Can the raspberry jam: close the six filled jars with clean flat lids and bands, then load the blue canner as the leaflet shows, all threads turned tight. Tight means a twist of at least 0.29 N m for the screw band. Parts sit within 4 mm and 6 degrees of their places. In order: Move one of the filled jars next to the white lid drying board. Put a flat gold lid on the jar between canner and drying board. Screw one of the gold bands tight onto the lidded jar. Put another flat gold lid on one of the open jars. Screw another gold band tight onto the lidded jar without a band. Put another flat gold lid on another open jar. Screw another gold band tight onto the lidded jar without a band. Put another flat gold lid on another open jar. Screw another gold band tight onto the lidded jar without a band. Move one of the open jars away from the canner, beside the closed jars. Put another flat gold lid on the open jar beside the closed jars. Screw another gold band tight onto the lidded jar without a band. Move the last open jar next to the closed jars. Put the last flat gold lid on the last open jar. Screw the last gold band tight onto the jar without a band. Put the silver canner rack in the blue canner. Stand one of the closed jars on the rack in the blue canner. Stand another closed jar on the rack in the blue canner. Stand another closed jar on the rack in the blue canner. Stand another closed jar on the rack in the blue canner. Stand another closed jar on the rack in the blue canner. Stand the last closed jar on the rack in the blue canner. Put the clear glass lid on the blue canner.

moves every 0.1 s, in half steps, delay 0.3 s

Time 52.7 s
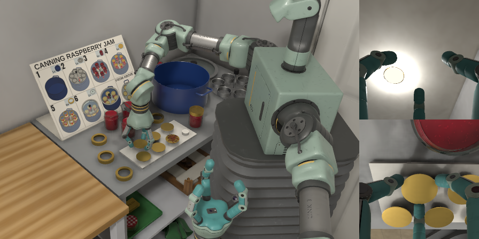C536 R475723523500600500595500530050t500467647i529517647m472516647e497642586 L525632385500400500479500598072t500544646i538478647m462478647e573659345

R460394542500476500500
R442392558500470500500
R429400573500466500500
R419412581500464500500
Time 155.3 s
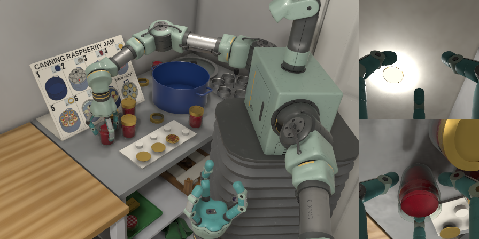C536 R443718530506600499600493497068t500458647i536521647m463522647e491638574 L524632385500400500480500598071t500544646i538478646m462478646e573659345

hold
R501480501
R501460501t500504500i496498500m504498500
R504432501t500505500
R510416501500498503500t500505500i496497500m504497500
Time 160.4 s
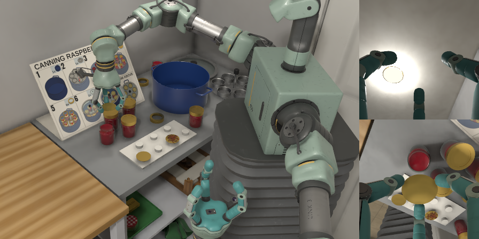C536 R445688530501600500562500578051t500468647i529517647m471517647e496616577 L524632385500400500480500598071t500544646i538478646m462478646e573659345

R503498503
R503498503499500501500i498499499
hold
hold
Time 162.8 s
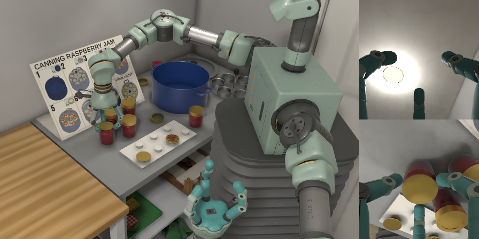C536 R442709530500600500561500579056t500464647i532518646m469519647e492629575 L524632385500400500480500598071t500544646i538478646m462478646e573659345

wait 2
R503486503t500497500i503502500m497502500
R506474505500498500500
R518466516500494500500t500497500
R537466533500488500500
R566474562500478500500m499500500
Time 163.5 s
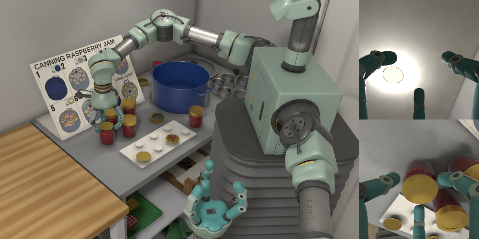C536 R442709530500600500561500579062t500461647i534519646m466520647e492629576 L524632385500400500480500598071t500544646i538478646m462478646e573659345

R591482584500468500500
R609490600500456500500
R616494607500448500500e585484612
R618502608500446497500
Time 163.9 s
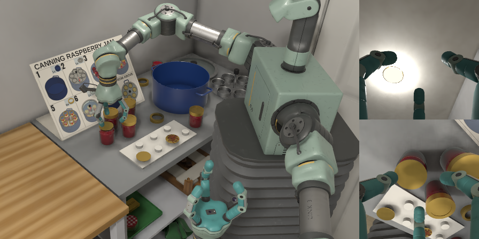C536 R450703536500600500553500585067t500458647i536521646m464521647e499624588 L524632384500400500480500598071t500544646i538478646m462478646e573659345

R617510606500446497500
R611524597500452497500e601532594
R597536587500460500500e598548583
R570554563500472500500e565550550
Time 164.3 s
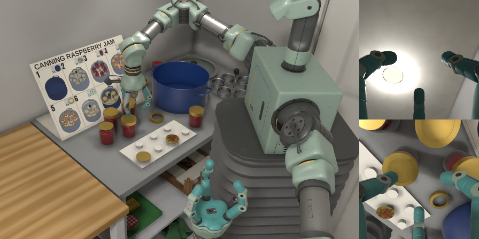C536 R468702553499600500528500596067t500458647i536521646m464521647e512622604 L525632385500400500480500598071t500544646i538478646m462478646e573659345

R542564537501482499500e531548525
R518564516
R506554503
R501532499
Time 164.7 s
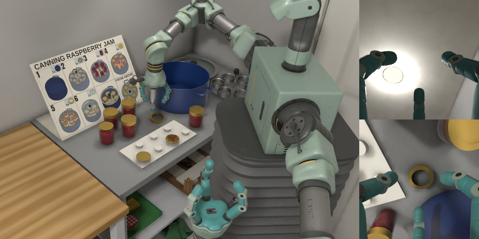C536 R487710570500600499501501600067t500458647i536521646m464521647e531631620 L525632385501400500480500598071t500544646i538478646m462478646e573659345

R503514500
hold
hold
hold
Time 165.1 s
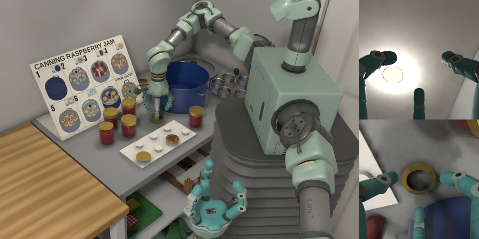C536 R488720571501600500498500600067t500458647i536521646m464521647e530634620 L524632385500400500480500598071t500544646i538478646m462478646e573659345

hold
hold
R500498497
R500498497
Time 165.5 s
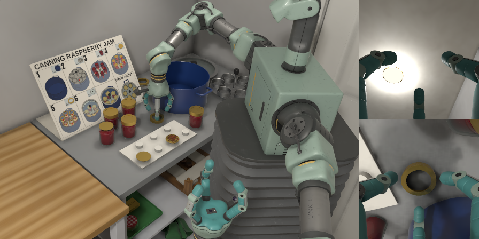C536 R488720571501600500499500600067t500458647i536521646m464521647e530634620 L524632385500400500480500598071t500544646i538478646m462478646e573659345

hold
R500496500
hold
hold
R501514501
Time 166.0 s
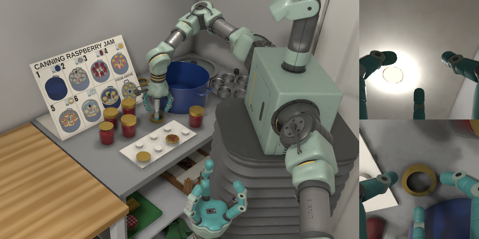C536 R487720570501600500499500600067t500458647i536521646m464521647e530634620 L524632385500400500480500598071t500544646i538478646m462478646e573659345

R503530503
R504534501
R504526501
R503516500
R501510501t500501500m501500500
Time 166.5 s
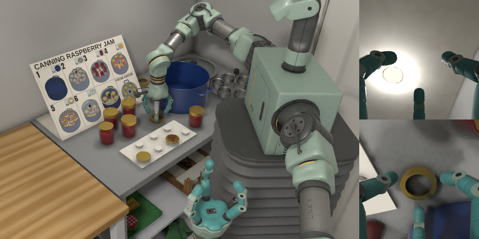C536 R487724571501600500499500600067t500458647i536521646m464521647e529636620 L524632385500400500480500598071t500544646i538478646m462478646e573659345

Rt500504499i495497499m505497499
R503500500499498501500t500503500i497498500m503498500
Rt500505500i496498500m504498500
R503498500500500500500i497498501m504498501
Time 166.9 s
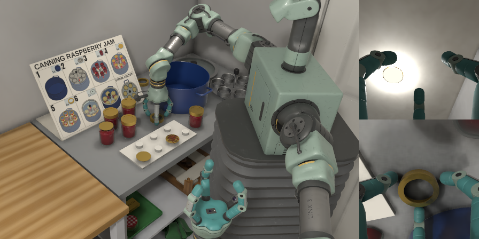C536 R487726571501600500499500600067t500459647i536521646m464521647e528637619 L524632385500400500480500598071t500544646i538478646m462478646e573659345

Rt500505500i496498500m504498500
R500498500500500500500t500505500i496498500m504498500
Rt500503499i496498499m504497499
R501496501t500509497i488492496m513492496
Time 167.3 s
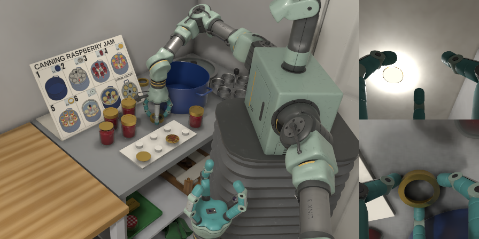C536 R488726571500600500498500600056t500464647i531518647m469518647e529637619 L524632385500400500480500598071t500544646i538478646m462478646e573659345

R501480501t500515495i480487492m521488491
R501456499t500517494i478487491m523487490
R494428492500490500500
R483406482500476500500m521488491
R461396462500452500500
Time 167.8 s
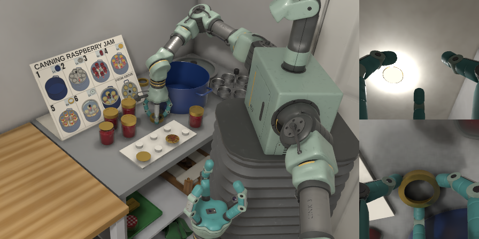C536 R487725571500600500498500600052t500466646i530517646m471517646e529636620 L524632385500400500480500598071t500544646i538478646m462478646e573659345

R437396441500434500500
R418408424500418500500
R408422414500412500500
R406436410500408500500
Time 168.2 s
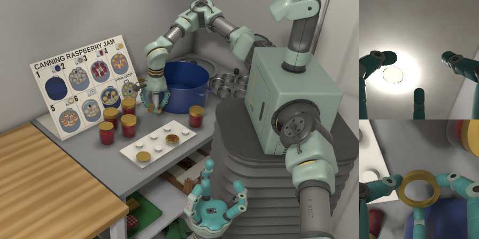C536 R483709566500600500479500598052t500466646i530517646m471517646e525628616 L525632385500400500480500598071t500544646i538478646m462478646e573659345

R403446407500406500500
R400456405500408500500
R399466403499414501500
R410480414499432501500
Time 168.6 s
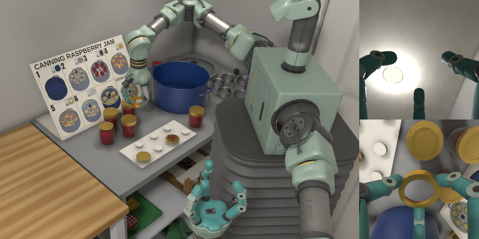C536 R466695551500600500431500572052t500466646i530517646m471517646e510619600 L524632385500400500480500598071t500544646i538478646m462478646e573659345

R428492433499452501500
R452504457500470503500
R473510476500482503500i477489491
R490508491
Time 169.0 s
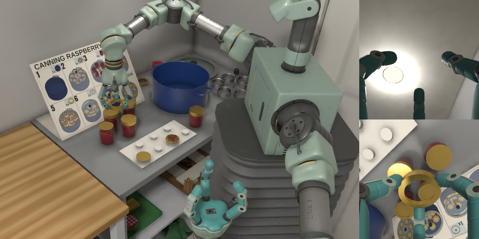C536 R450690536501600500406501534052t500466646i530517646m471517646e499616584 L524632385500400500480500598071t500544646i538478646m462478646e573659345

hold
R501500501
hold
hold
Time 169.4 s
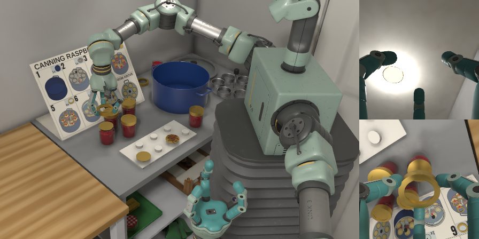C536 R443692530500600500402500520052t500466646i530517646m471517646e495618576 L524632385500400500480500598071t500544646i538478646m462478646e573659345

hold
R503498503
R504498504
hold
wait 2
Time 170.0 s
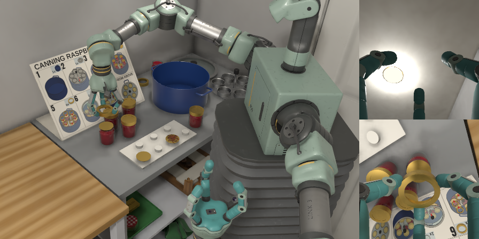C536 R443692530500600500402500520052t500466646i530517646m471517646e495618576 L524632385500400500480500598071t500544646i538478646m462478646e573659345

R502508504
R502524504
R502548504
R502564504
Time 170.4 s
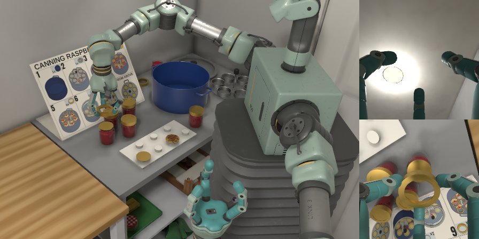C536 R443692530500600500402500520052t500466646i530517646m471517646e495618576 L524632385500400500480500598071t500544646i538478646m462478646e573659345

R502564504
R503550503
R503532503
R504522501
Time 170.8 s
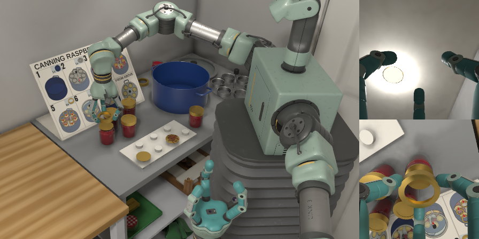C536 R443703530500600500402500520052t500466646i530517646m471517646e493624576 L524632385500400500480500598071t500544646i538478646m462478646e573659345

R501514501
R501508501
R501504501
hold
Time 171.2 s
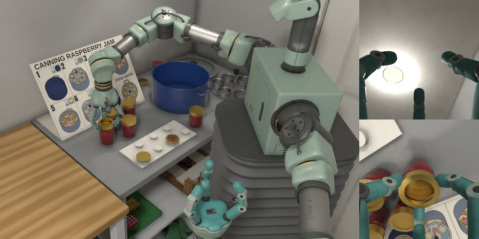C536 R443708530500600500402500520052t500466646i530517646m471517646e493627576 L524632385500400500480500598071t500544646i538478646m462478646e573659345

hold
R504498501500504500500
R504500501500522500500
R501502501500548500500
R501504501500574500500
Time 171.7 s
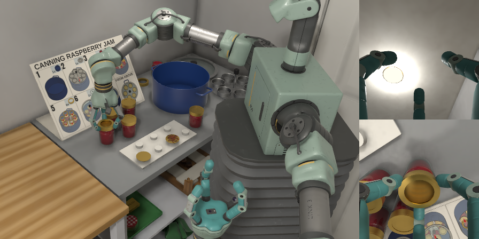C536 R442709530500600500402500520052t500466646i530517646m471517646e493628576 L524632385500400500480500598071t500544646i538478646m462478646e573659345

R503504503500592500500
R503504503500602500500
R502504504500604500500
R502504504500606500500
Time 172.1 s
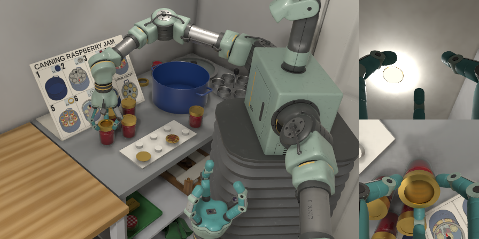C536 R443709530500600500413500550052t500466646i530517646m471517646e493629576 L525632385500400500480500598071t500544646i538478646m462478646e573659345

R502504504499606501500
R502506504499606501500
R502504504500606500500
R502504504500606500500
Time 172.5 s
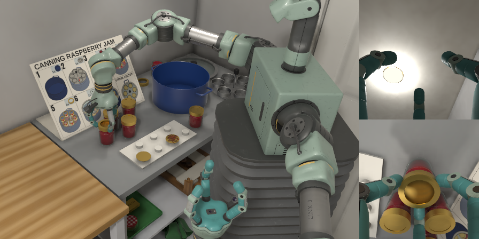C536 R443709530500600500453500589052t500466646i530517646m471517646e493630576 L524632385500400500480500598071t500544646i538478646m462478646e573659345

R503506503500606500500
R503504503500606500500
R503504503500606500500
R502506504500606500500
